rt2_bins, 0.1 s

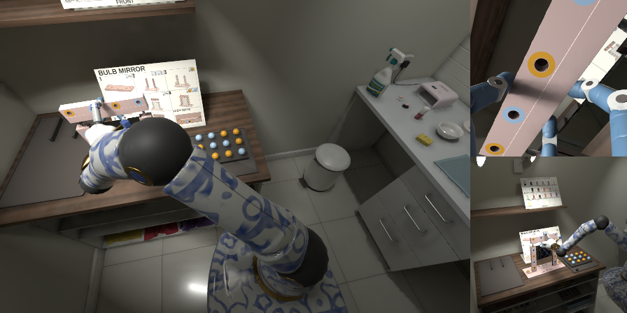R 557 456 297, 100 9 -4, -4 2 -100, 56, tips 0 -48 147, 26 16 145, -25 16 145. Base. Head -10 55. Camera 11 139 755, 56 -10 -82, -17 -99 0

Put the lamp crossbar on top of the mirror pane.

0 128 128 125 128 128 128 181 128 128 128 128 128 128 128 128 128 128 128 128 128 128
